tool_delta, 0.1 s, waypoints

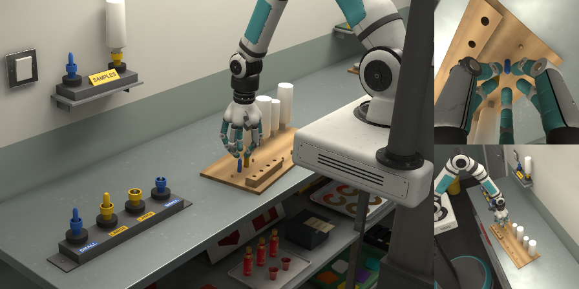R 97 785 1643, 0 100 0, -66 0 75, 30, tips 0 -23 147, 22 -7 147, 14 19 147, -13 19 147, -22 -7 147. Base. Camera 865, 2 42 91, 100 -4 0

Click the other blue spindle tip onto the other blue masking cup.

R500500502500500500499t500500500i500500500m500500500r500500500l501500500 B499499500
